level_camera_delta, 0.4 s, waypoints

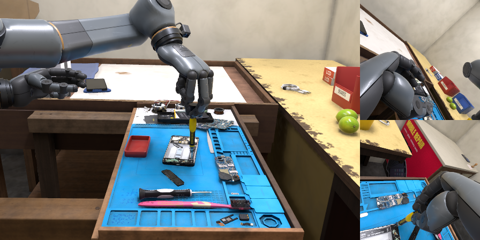R 35 225 650, 4 100 -7, 68 -8 -73, 4, tips 17 35 123, 24 55 124, 6 55 124, -14 43 56. L -231 203 742, 100 6 -5, -6 5 -100, 42, tips 17 -17 124, 26 -76 124, 6 -75 124, -13 -41 66. Camera 353, 1 36 93, 100 -3 0

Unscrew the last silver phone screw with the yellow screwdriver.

R500503500500478500496t501510496i500495498m500496498r500500500 L500500500t500500500i500500500m500500500r500500500
